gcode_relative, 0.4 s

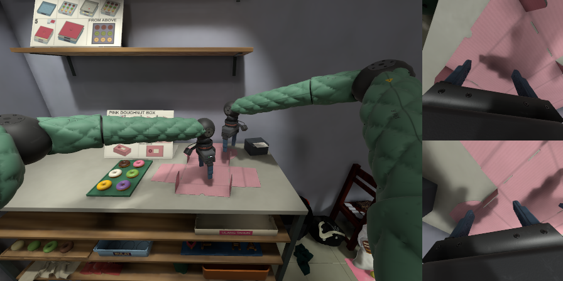R 820 -432 112, 0 3 -100, -53 85 3, 86. L 717 -251 75, 4 -2 -100, 100 5 3, 90. Base. Camera 149 -42 508, 84 -35 -42, -39 -92 0

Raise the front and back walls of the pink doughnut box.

T1 G91 G1 X-2.6 Y-4.8 Z-9.8 A-1.4 B-0.3 C26.0 S85.7
T2 G91 G1 X-49.3 Y3.8 Z-14.7 A1.1 B-2.2 C-25.6 S89.7
